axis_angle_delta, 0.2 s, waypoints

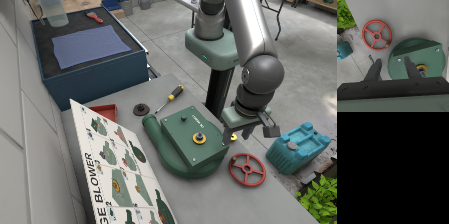R 384 574 164, 0 0 -100, 98 -21 0, 53. Camera 704 757 629, -32 -59 -74, -87 50 -2

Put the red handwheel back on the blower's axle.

position: -3.1 3.3 -2.4; rotation: 0.02 0.01 1.00 4.5
